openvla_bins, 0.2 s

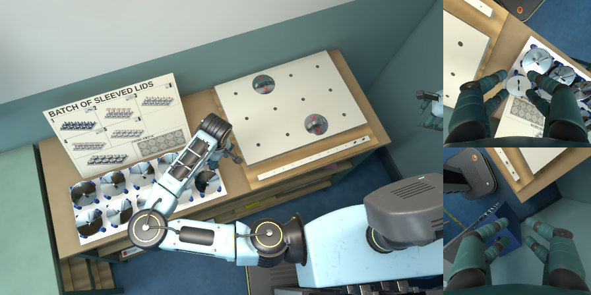R 642 -91 1096, 0 36 93, 26 -90 35, 25, tips 18 -21 131, 19 21 131, -19 21 131, -19 -21 131. L -15 30 1130, 0 36 93, -64 72 -27, 30, tips 18 23 131, 19 -23 131, -19 -23 131, -19 23 131. Base. Camera 2057, 0 -36 -93

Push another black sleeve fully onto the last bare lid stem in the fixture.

done
